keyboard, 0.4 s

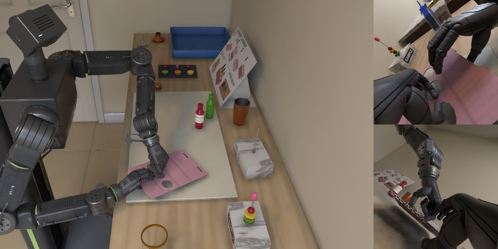R -119 956 882, 66 57 49, 46 -82 33, 45, tips 12 11 104, 18 69 105, 3 68 105, -10 69 102, -23 70 92. L -85 970 938, -1 100 0, -59 0 80, 3, tips 14 -27 91, 15 -47 92, 6 -38 52, -8 -36 47, -19 -35 43. Base. Camera 1009, 2 61 79, 100 -3 0

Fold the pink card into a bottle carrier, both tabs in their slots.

R> d3 r4 w2 L> a1 r1 s1 z4 thumb -2 12 4 index -1 -11 5
